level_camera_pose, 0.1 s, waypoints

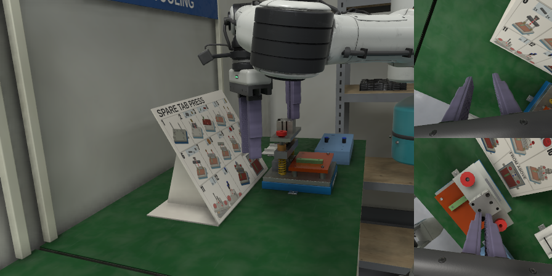R 242 177 1046, 0 100 0, -39 0 92, 7. L 81 193 730, 0 100 0, -20 0 98, 39. Base. Camera 370, -1 22 98, 100 6 0
R560544512500600500461500592007 L520548433500600500480500598039 B500500500

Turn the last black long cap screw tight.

R560544511500600500487500599000
